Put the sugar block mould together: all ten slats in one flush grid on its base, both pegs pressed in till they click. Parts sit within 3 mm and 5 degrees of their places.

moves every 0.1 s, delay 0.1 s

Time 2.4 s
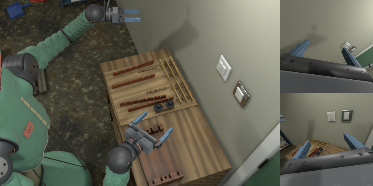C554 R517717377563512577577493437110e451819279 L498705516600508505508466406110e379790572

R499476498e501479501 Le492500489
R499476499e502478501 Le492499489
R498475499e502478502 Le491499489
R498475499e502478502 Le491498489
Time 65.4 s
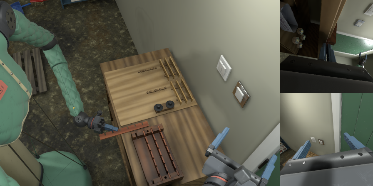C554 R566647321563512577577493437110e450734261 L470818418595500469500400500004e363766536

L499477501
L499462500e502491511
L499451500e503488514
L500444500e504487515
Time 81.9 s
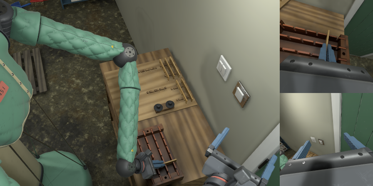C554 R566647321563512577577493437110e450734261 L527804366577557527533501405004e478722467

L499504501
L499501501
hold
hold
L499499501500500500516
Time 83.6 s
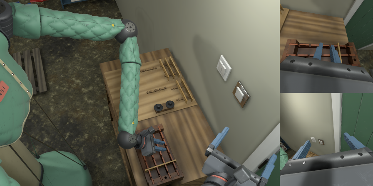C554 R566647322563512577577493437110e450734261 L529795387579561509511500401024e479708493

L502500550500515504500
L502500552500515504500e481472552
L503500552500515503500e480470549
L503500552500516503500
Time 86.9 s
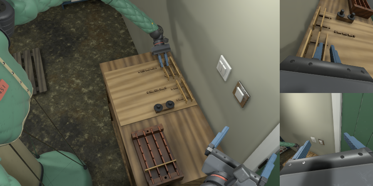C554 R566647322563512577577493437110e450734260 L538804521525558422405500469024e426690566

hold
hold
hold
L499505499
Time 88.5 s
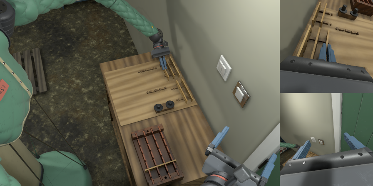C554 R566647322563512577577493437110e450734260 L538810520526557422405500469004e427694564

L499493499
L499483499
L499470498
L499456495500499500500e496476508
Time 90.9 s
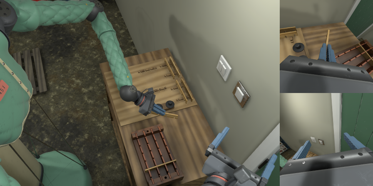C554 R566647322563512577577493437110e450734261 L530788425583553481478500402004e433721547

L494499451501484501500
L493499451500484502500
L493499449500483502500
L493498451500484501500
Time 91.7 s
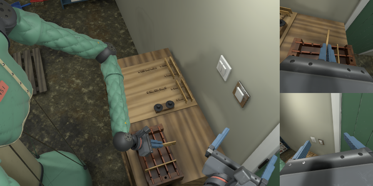C554 R566647321563512577577493437110e450734261 L525789382579557521525500403004e451749496

L496518484499495500500
L498515495
L499509500
L499503501500500500500
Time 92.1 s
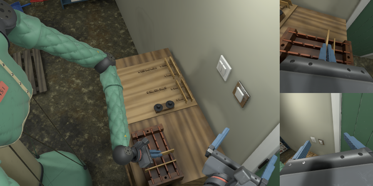C554 R566647321563512577577493437110e450734261 L524796376578558526531500405004e450754484

hold
hold
hold
hold
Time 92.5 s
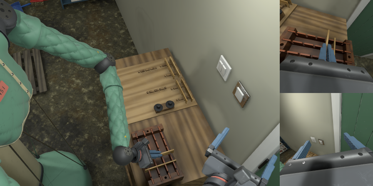C554 R566647321563512577577493437110e450734261 L524797375577558526531500405004e450754483

L499499503
hold
hold
hold
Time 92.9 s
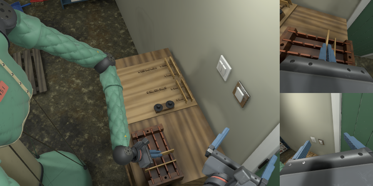C554 R566647321563512577577493437110e450734261 L524797376577558526531500405004e450754484

hold
L498499501
L498501501500499499500
L498504501
L499505501
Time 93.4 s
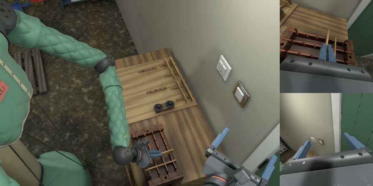C554 R566647321563512577577493437110e450734261 L524798376578557526532500405004e450755484

L499507501
L499508500
L499508500
L499507501
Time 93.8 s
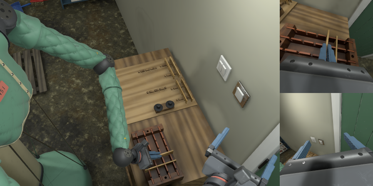C554 R566647321563512577577493437110e450734261 L524801376578557527532500405004e449756483

L499508501
L499508501
L499506501
L499504501
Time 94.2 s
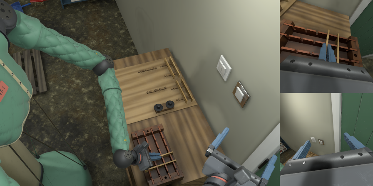C554 R566647321563512577577493437110e450734261 L524805376578557527532500405004e448757482

hold
hold
hold
L499498501500500500516
hold
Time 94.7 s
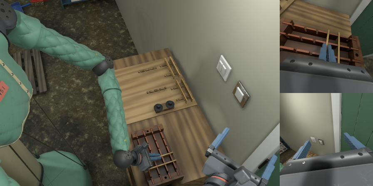C554 R566647321563512577577493437110e450734261 L524806376578557526532500405004e448757482

hold
hold
L499493501
L499483501
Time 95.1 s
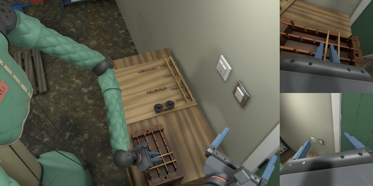C554 R566647321563512577577493437110e450734261 L524805376578557527532500405020e448757482

L502474507500503500504
L506470519500509500500
L511475531500514500500
L515487540500517500500e502471555
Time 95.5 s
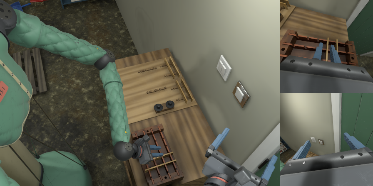C554 R566647321563512577578493437110e450734261 L526796381580557520524500403024e450753489

L516497543499518500500e497469557
L517499544499519500500
L516499542500519500500
L515500542500519500500
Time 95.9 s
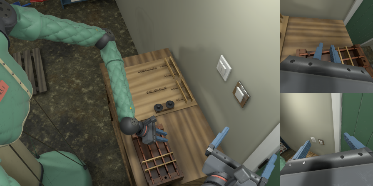C554 R566647322563512577577493437110e450734261 L533794399582557498497500400024e448740514

L514499541500519500500
L515499544500520500500
L515500544500520500500
L514500543499519500500
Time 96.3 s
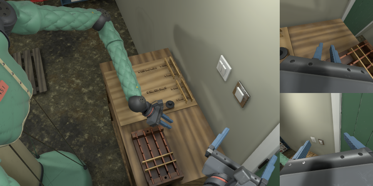C554 R566647321563512577577493437110e450734260 L540795416578557475469500405024e443726535

L514500543499519500500
L514499544500519500500
L514500543500519500500
L513500542500519500500
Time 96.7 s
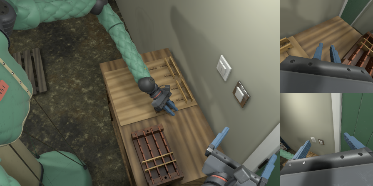C554 R566647322563512577577493437110e450734260 L548795437566557452441500419024e440706551

L513499543500519500500
L513499542500519500500
L513498543500519500500
L512498544500520500500
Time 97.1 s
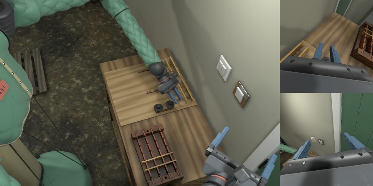C554 R566647322563512577577493437110e450734260 L554796456551556435421500439024e446686552

L511499542500519501500
L511500543501519501500
L509505537501517500500
L507514529500513500500
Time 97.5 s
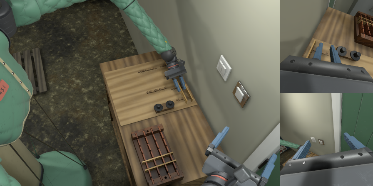C554 R566647322563512577577493437110e450734260 L559796472533557425408500460024e451680549

L503520516500508500500
L501517505
L499510501e512515485
L498503499
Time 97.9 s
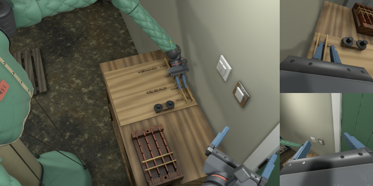C554 R566647322563512577577493437110e450734260 L561804478525557422405500469024e455686545

hold
hold
hold
hold
hold
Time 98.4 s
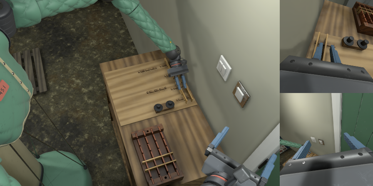C554 R566647322563512577577493437110e450734260 L561804478526557422405500469024e455686544

L499499498
hold
hold
hold
L499505500
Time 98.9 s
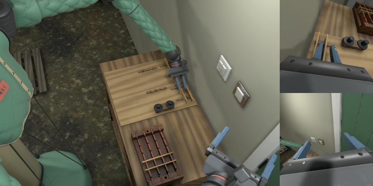C554 R566647322563512577577493437110e450734260 L561805478526557422405500469024e455686544

L499512500
L499513499500500501500
L499509500
L498504500
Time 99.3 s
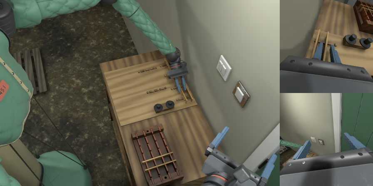C554 R566647322563512577577493437110e450734260 L561809478525557422405500469024e456689542

L498500500
hold
L499498499500500500476
hold
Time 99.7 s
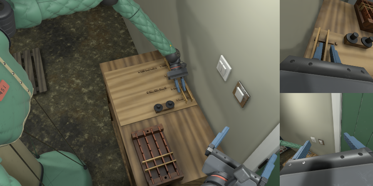C554 R566647322563512577577493437110e450734260 L561810478525557422405499469024e456691541

hold
hold
L499493500
L499483500
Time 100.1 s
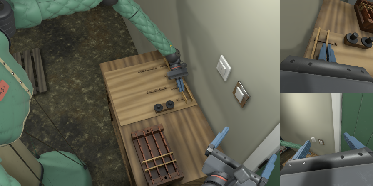C554 R566647322563512577577493437110e450734260 L561810478525557422405499469004e456691541

L499469498500499499500
L497457496e501473506
L494455488499495500500
L491463475499489500500
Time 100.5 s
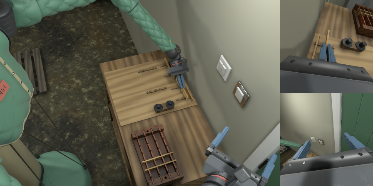C554 R566647322563512577577493437110e450734260 L561796476527557422406500467004e453678548

L487477466498485499500
L486488462498482499500
L485497461498481499500
L485498460498481498500
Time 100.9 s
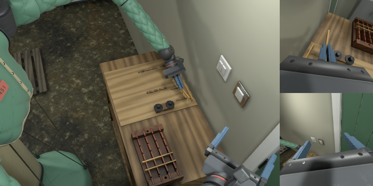C554 R566647322563512577577493437110e450734260 L555788462545555430416500446004e445680555

L485498464498483498500
L485499466498484499500
L487498468499485499500
L486498466499484499500e489549489
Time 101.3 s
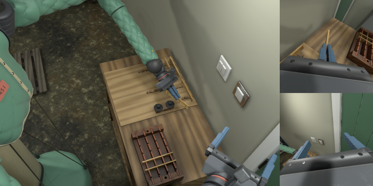C554 R566647322563512577577493437110e450734260 L550789449560553440430499429004e438694557

L484498463499482498500e492551483
L484498463500481498500e497549478
L484498462500481499500e503545473
L483499462500481500500
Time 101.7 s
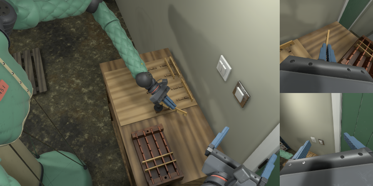C554 R566647322563512577577493437110e450734260 L544788434574552457450500413004e432713552

L483499463500482500500e508544464
L483499463500482501500e509545459
L482500462500481501500
L482499463501481501500
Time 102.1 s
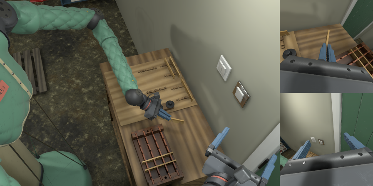C554 R566647321563512577577493437110e450734261 L536788418582552479475499403004e434732539

L481500462501481502500
L482499464501481502500
L481499464500481502500
L481500465500482502500
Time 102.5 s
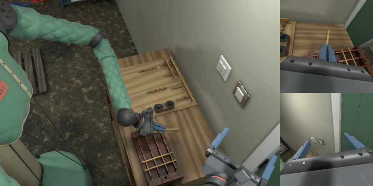C554 R566647321563512577577493437110e450734261 L529788402584555503503500400004e438747518

L481501465500483501500
L485509473500486501500
L489518482500491501500
L494518492500495500500
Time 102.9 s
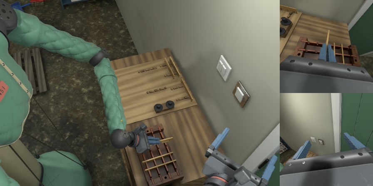C554 R566647321563512577577493437110e450734261 L521790388579556523527500404004e440758496

L497513499
L499506501
hold
hold
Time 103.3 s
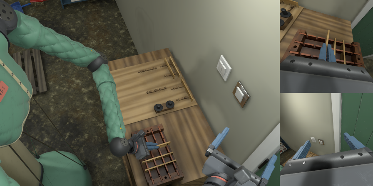C554 R566647321563512577577493437110e450734261 L520797386578556526532500405004e439761492

hold
hold
hold
L499498502
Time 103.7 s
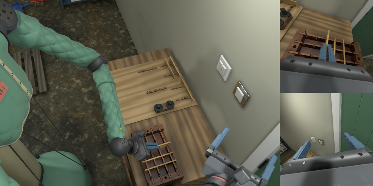C554 R566647321563512577577493437110e450734261 L520797385578557526532500405004e439761492

L499498503
hold
hold
hold
L499500500
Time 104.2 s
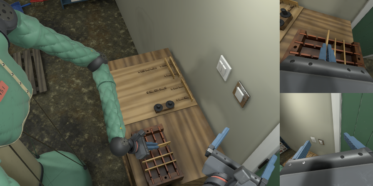C554 R566647321563512577577493437110e450734261 L520797386578557526531500405004e439761492

L500502501500500501500
L500504501
L499505501
L498507500
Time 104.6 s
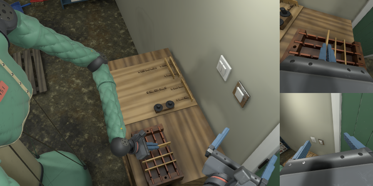C554 R566647321563512577577493437110e450734261 L520798386578557526532500405004e439762492

L499508500
L499508501
L499508501
L499508501
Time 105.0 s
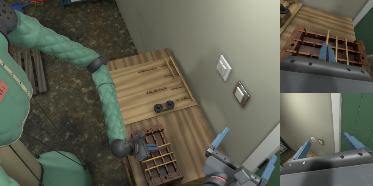C554 R566647321563512577577493437110e450734261 L520802386578557526532500405004e438762491

L499508501
L499507501
L499504501
L499501501
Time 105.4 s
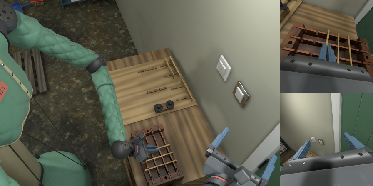C554 R566647321563512577577493437110e450734261 L520806386578557526532500405004e437763491

hold
hold
hold
L499499500499500500516
hold
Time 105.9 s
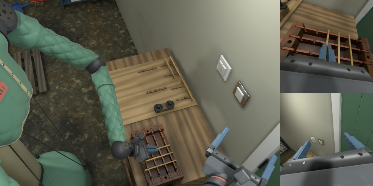C554 R566647321563512577577493437110e450734261 L520806386578557526532500405004e437763491

hold
L499498501
L499493501
L499484501
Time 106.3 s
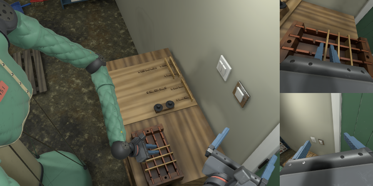C554 R566647321563512577577493437110e450734261 L520806386578558526532500405020e437764491

L500475508500502500504
L503469520500506500500
L507473533500510499500
L509485543500514499500
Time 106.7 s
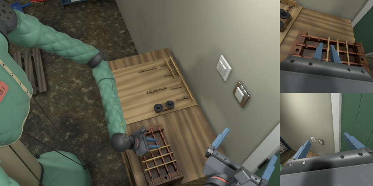C554 R566647321563512577577493437110e450734261 L522796391579558521526500403024e438760497

L509497548500516500500
L509500551500516500500
L510499550500516500500e488463557
L509499549500517500500e487461553
